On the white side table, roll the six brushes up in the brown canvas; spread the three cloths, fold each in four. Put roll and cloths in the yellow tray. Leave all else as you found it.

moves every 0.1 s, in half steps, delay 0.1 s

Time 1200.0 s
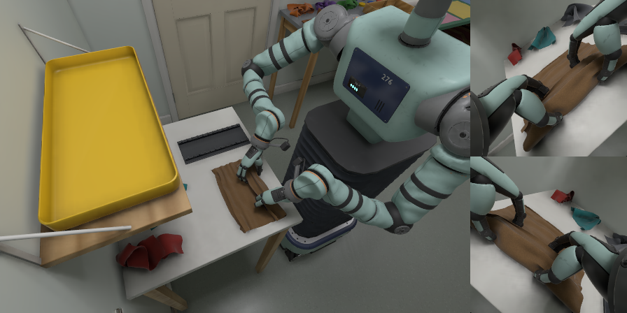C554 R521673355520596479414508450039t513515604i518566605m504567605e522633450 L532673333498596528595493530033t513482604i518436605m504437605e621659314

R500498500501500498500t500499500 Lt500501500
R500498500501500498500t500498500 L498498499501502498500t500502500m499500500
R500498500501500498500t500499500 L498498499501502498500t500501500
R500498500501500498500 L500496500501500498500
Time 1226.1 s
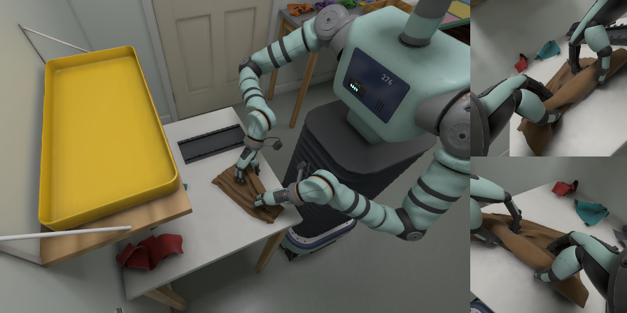C554 R519672354533593481414521453035t512516605i518564606m503564605e519630448 L529673333481593530595510530023t513477604i518444605m504440605e628659309

Lt500497500
Lt500498500
Lt500499500i499500500
Lt499500500
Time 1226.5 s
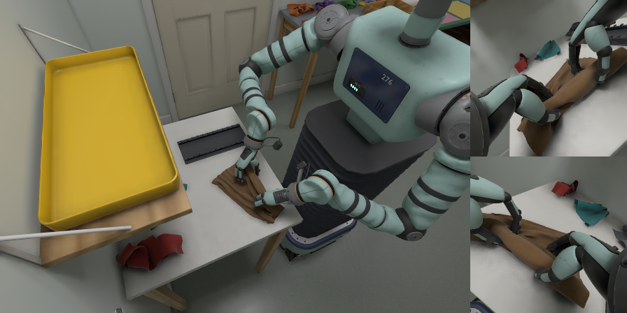C554 R519672354533593481414521453035t512516605i518564606m503564605e519630448 L529673333481593530595509530022t513476604i518444605m504440605e628659309

Rt501502499m500498499 Li500499500
Lt500501500
hold
hold
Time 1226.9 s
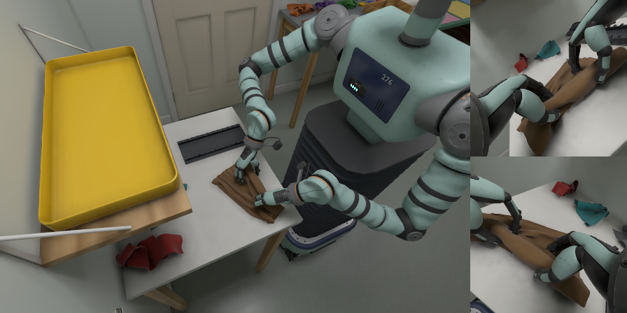C554 R519672354533593481414521453035t513516604i518564606m503563605e519630448 L529673333481594530595509530023t513477604i517444605m504440605e628659309

Rt500501500
hold
hold
Rm501498500
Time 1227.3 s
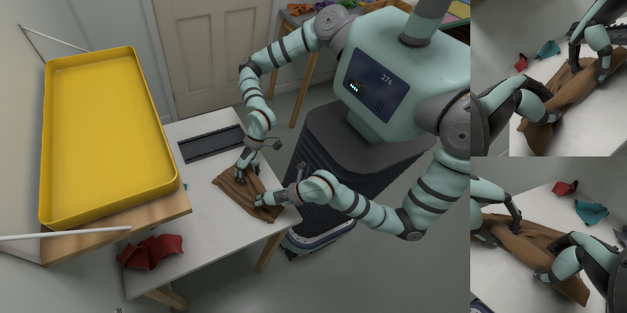C554 R519672354533593481414521453035t513516604i518564606m503563605e519630448 L529673333481594530595509530024t513478604i518443605m504441605e628659309

hold
Rt500499501
Rm500501501
hold
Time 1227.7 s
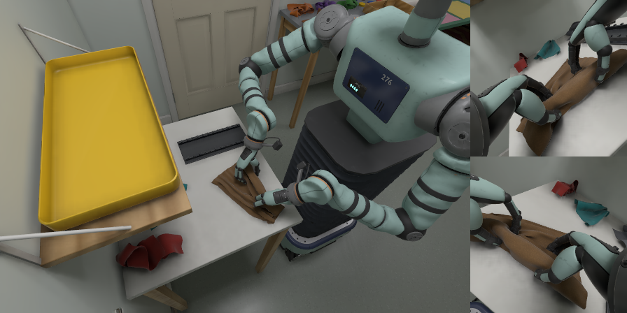C554 R519672354533593481414521453034t513516604i518564606m504562605e519630448 L529673333481594530595509530023t513478604i518443605m504441605e628659309

Lm499500500
hold
hold
hold
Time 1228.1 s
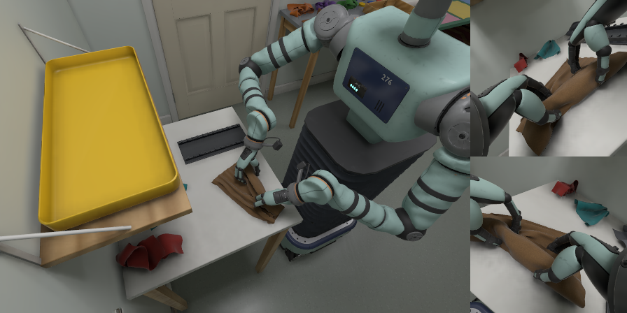C554 R519672354533593481414521453035t513515605i518564606m504563606e519630448 L529673333481594530595509530023t513478604i518443605m503441605e628659309

hold
hold
hold
hold
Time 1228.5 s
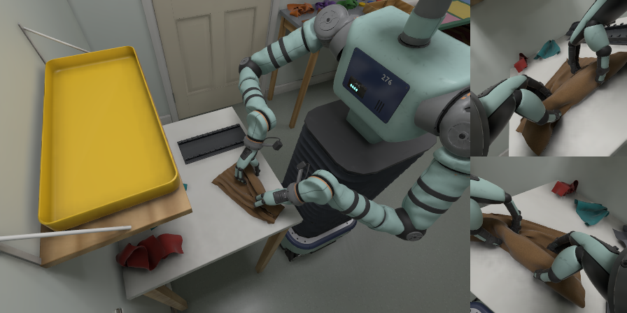C554 R519672354533593481414521453035t513515605i518564606m504563606e519630448 L529673333481594530595509530023t513478604i518443605m503441605e628659309

hold
hold
Rm499501499
hold
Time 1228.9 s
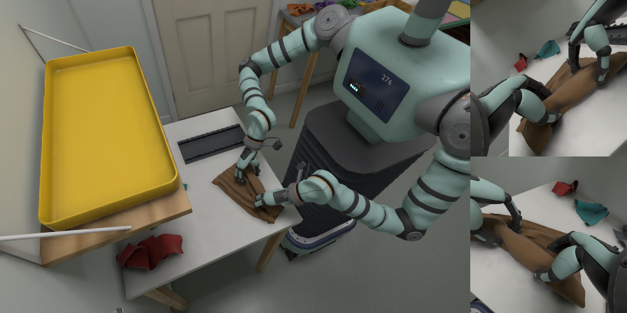C554 R519672354533593481414521453035t513515605i518564606m504563606e519630448 L529673333481594530595509530023t513478604i518443605m503441605e628659309

hold
hold
hold
hold
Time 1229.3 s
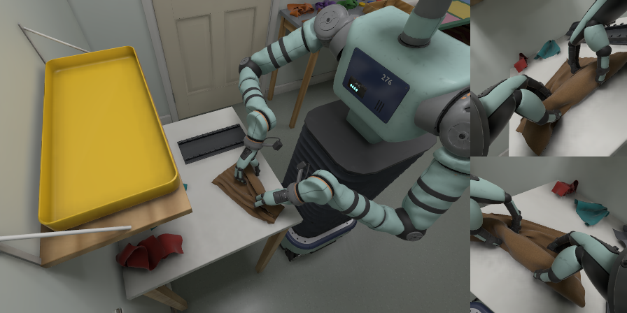C554 R519672354533593481414521453036t513515605i518564606m503564605e520630448 L529673333481594530595509530023t513478604i518443605m503441605e628659309

hold
hold
hold
hold
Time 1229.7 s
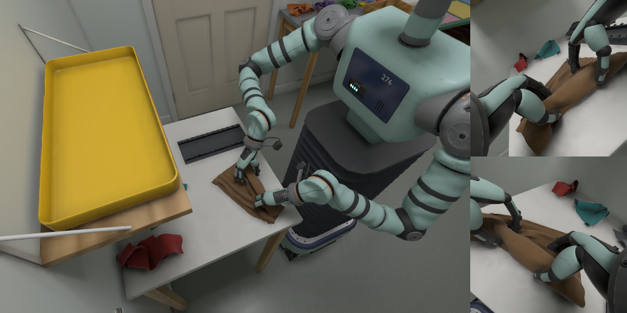C554 R519672354533593481414521453036t513515605i518564606m503564605e519630448 L529673333481594530595509530023t513478604i518443605m503441605e628659309

hold
hold
hold
hold
